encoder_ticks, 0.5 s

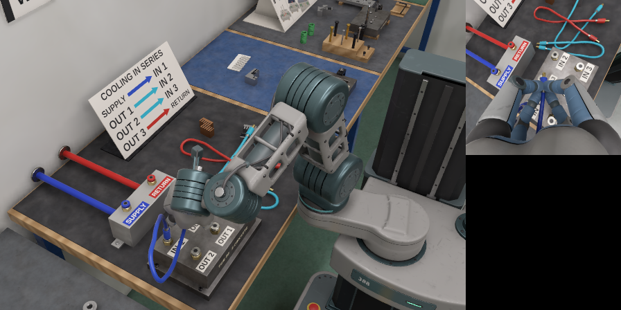R joints 78 -64 14 113 65 58 -142, 266 -403 1008, -45 -38 -81, 19 85 -50, 8, tips 0 -11 155, 11 0 155, 0 16 157, -16 0 157. Torso joints 582. Base. Camera 836 31 1833, -63 -36 -69, -50 87 0
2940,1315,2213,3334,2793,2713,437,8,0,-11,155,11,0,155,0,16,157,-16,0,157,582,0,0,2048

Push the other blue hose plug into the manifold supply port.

3183,1410,2173,3165,2312,2822,609,0,0,-10,155,8,0,153,0,8,153,-7,0,153,582,0,0,2048
